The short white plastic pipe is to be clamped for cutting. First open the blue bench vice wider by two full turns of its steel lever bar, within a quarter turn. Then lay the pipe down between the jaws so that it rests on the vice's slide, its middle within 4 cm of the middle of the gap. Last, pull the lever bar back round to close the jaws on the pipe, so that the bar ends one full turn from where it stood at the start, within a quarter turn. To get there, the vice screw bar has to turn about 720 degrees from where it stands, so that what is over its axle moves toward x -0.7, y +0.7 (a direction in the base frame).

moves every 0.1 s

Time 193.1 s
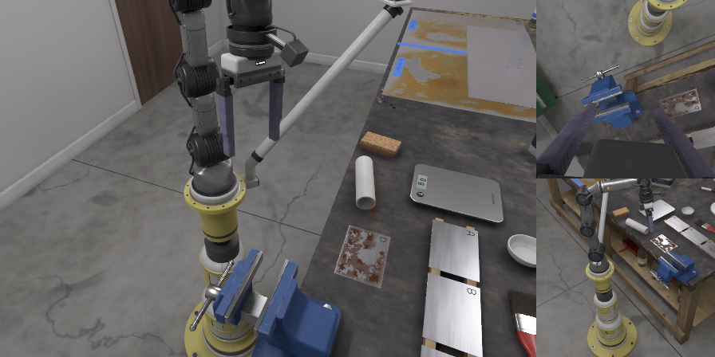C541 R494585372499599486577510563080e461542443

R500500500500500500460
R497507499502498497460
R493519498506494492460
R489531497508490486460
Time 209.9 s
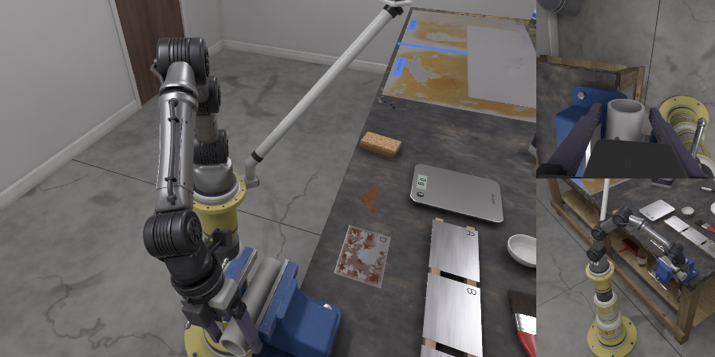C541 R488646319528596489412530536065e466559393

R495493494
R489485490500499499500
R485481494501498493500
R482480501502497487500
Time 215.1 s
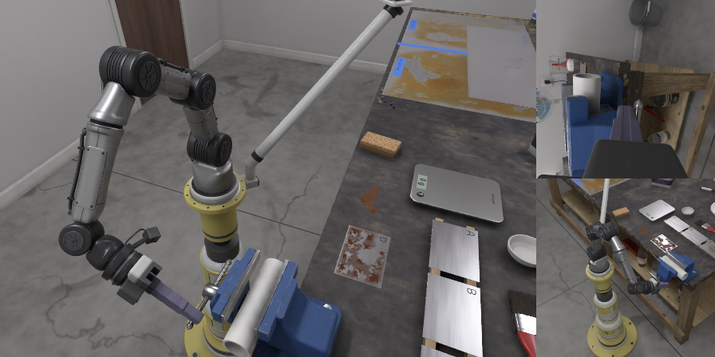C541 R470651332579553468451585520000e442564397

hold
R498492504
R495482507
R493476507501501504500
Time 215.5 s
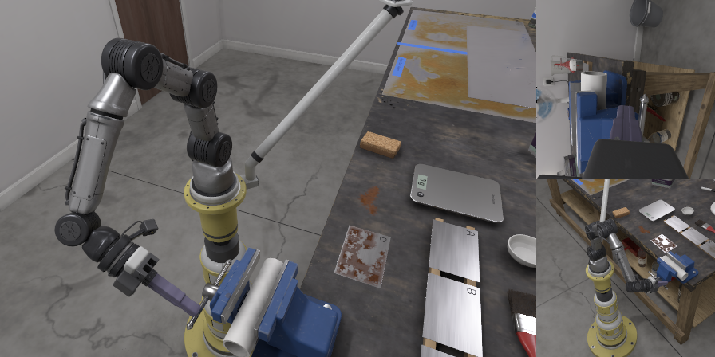C541 R469646334578554468450584520000e442562400

R493473507503502509500
R491469506503503513500
R489466505503504515540
R488464504503505515540
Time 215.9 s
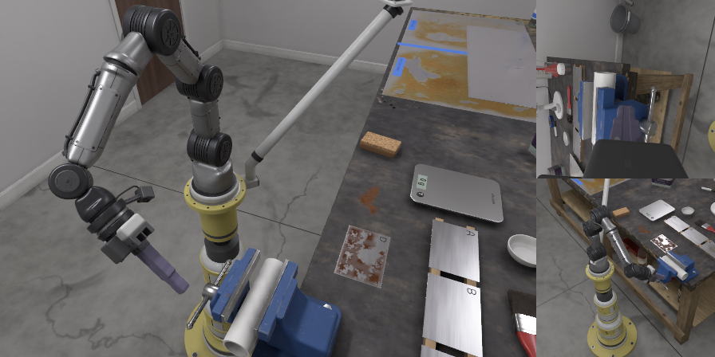C541 R464632336564569467436572527004e449553413

R488464503502506514540
R489469502501506513540
R491475502501505510540
R495486501500503505539
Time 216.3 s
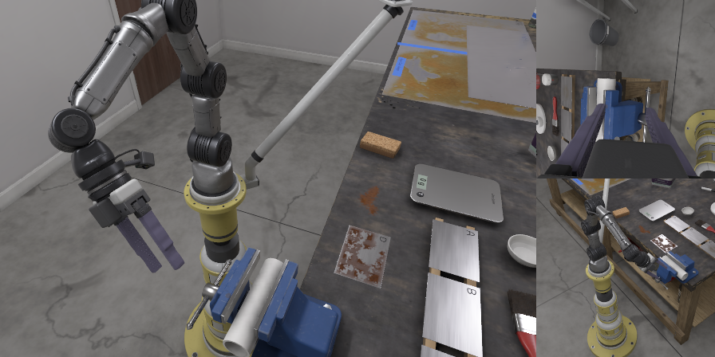C541 R460619337548580463427559533062e456547424

R499496500
hold
hold
hold
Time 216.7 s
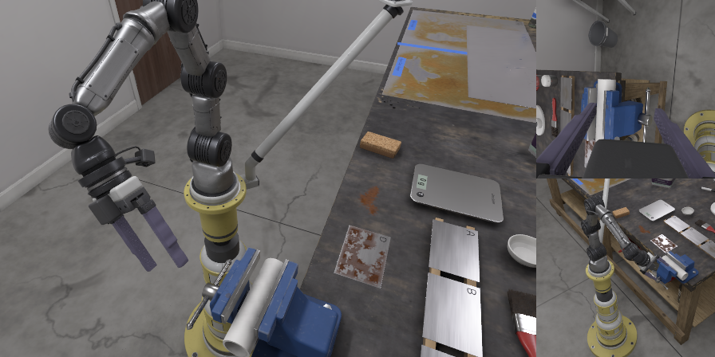C541 R460619337547580463427559533079e456547425

hold
hold
hold
hold
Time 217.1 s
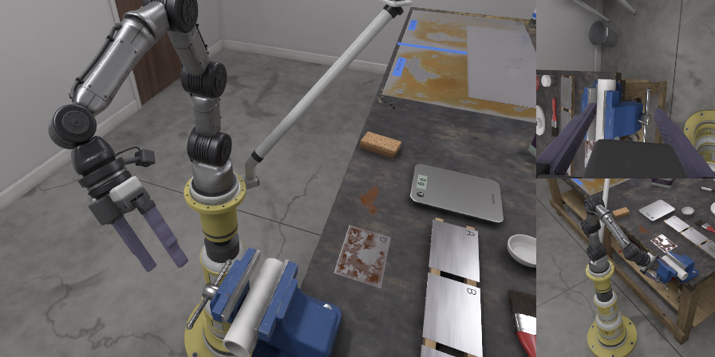C541 R460619337548580463427559533079e456547425

hold
hold
hold
hold
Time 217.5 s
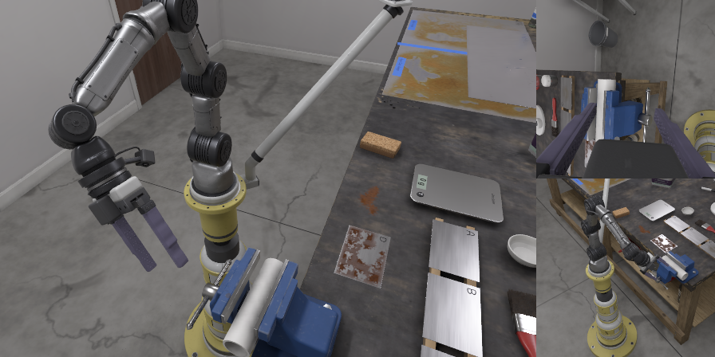C541 R460619337548580463427559533079e456547425

done
